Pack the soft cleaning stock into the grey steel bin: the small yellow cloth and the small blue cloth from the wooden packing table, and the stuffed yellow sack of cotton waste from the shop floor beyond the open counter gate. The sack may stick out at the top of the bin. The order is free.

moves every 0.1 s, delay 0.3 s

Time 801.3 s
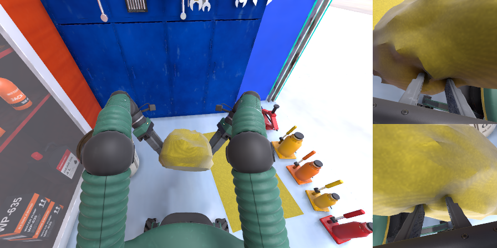C547 R522637336446576463499544590043e531567291 L471637337554577466504458410042e459564288 E500547

R487495498 L513495496499500496500
R487495498501501503500
R488495498 L512496497
hold
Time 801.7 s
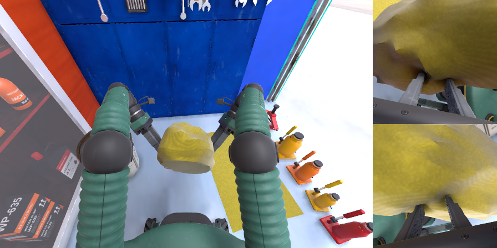C547 R522629334446572457500551586043e533567290 L472629335554573459502450413042e458565289 E500547

R488497499
R488496499 L513496497
R488493499e498494498 L513493497e502496500
R488489499e498491499 L513490497e502492500
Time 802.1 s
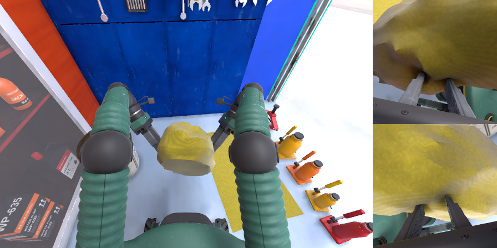C547 R522629334446572457500552586043e532566290 L472629335554573459502450413042e458564289 E500547

R488486499e498487498 L512486497e502489500
R488483499e498485498 L512484497e502486500
R488480499e498481498 L513480497e502483500
R488477499e498479498 L513477497e502480500
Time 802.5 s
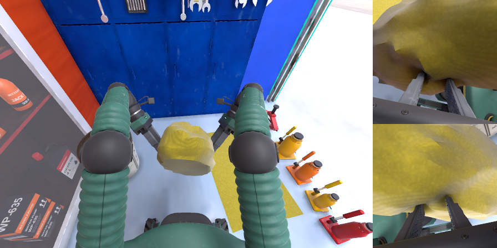C547 R522629334446572457500552586043e532567290 L472629335554573459502450413042e458564289 E500547

R488474499e499477498 L513474497e501479500
R488472499e499477497 L512472497e501479499
R488473499e499478497 L512473497e501480499
R488474499e498478497 L513475497e502480500
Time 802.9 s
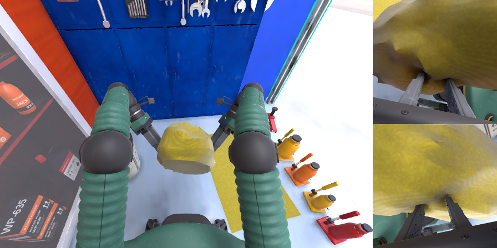C547 R522629334446572457500551586043e532566290 L472629335554573459502450413042e458564289 E500547

R488476499e498478498 L513476497e502480500
R488477498e498478498 L513477497e502480500
R488477498e498478498 L512477497e502480500
R488475499e498478498 L512476497e502480500
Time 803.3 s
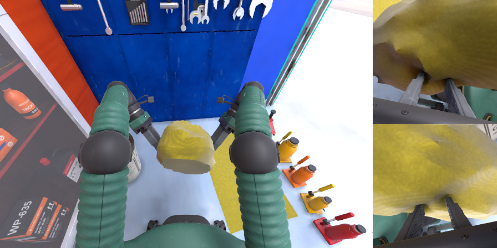C547 R522627334446572457500551586043e533566290 L472627335554573459502450413042e458564289 E500547

R488476499e498478498 L513477497e502480500
R488476499e499478498 L513476497e501480500
R488476498e498478498 L513477497e501480500
R488477498e498478498 L512477496e502480500
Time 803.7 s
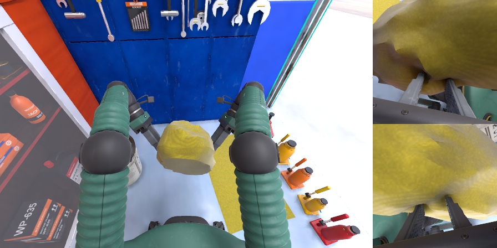C547 R522627334446572457500551586043e533566290 L472627335554573459502450413042e458564289 E500547

R488477498e498478498 L512478496e502480500
R488477499e498479499 L513477497e502480500
R488475499e499478498 L513475497e502480500
R488475499e499478498 L513475497e502480500
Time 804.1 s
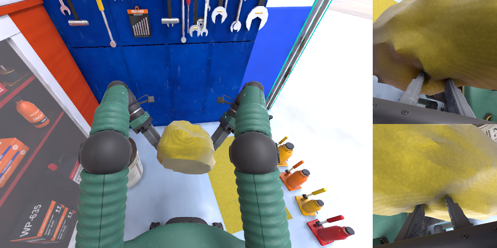C547 R522627334446572457500551586043e533566290 L472627335554573459502450413042e458564289 E500547

R488476498e498478498 L512476496e502480500
R488476498e498479498 L512477496e502480500
R488478499e498479499 L513479497e502481500
R488478499e498479499 L513479497e502480501
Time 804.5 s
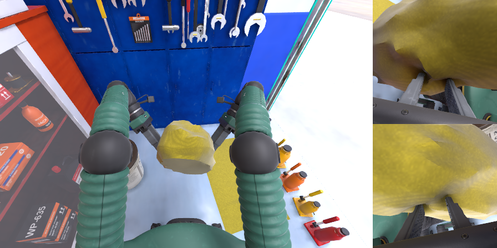C547 R522627334446572457500551586043e533566290 L472627335554573459502450413042e458564288 E500547

R488476499e499478498 L512476497e501479500
R488475498e499478498 L512475496e501479500
R488475498e498478498 L513476496e502480500
R488476498e498478498 L513477496e502480500
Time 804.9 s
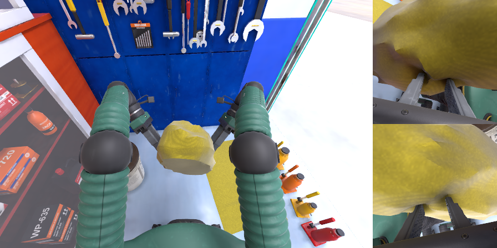C547 R522627334446572457500552586043e532566290 L472628335554573459502450413042e458564289 E500547

R488477499e498479499 L513478497e502480500
R488476499e499478499 L512476497e502480500
R488476498e498478498 L512476496e502480500
R488476498e498478498 L513476496e502480500
